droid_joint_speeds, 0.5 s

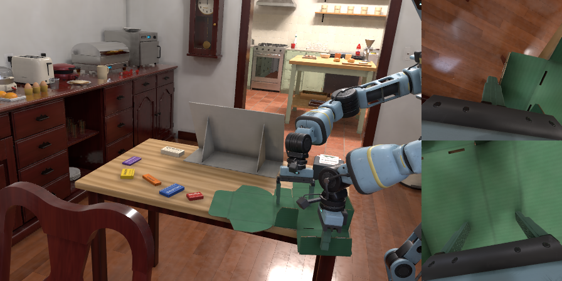R joints 89 3 -98 50 89 -61 -38, 558 8 21, -1 22 -97, 99 -11 -3, 99. L joints 100 36 -117 81 85 -58 43, 517 266 20, 1 4 -100, -10 -99 -4, 0. Torso joints 460. Base. Camera 846 1183 619, 1 -95 -32, -100 -3 5

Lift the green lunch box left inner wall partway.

[0.00, 0.01, 0.00, 0.01, 0.00, 0.00, 0.01, 0.10, 0.08, 0.01, 0.03, 0.12, 0.00, -0.10, 0.09, 1.00, 0.000, 0.001, 0.000, 0.000]
